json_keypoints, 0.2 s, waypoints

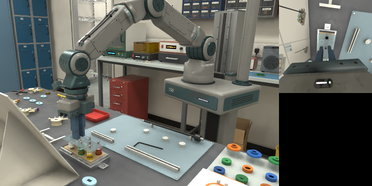R 703 87 68, 1 0 -100, -89 -46 -1, 15. Camera 922 724 385, -56 -79 -27, -82 57 2
{"arm": {"points": [702.1, 86.4, 188.3, 718.5, 94.7, 68.4, 687.3, 78.3, 68.2]}}

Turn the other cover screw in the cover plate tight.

{"arm": {"points": [703.2, 86.9, 188.2, 713.6, 100.8, 68.1, 692.5, 72.6, 68.2]}}
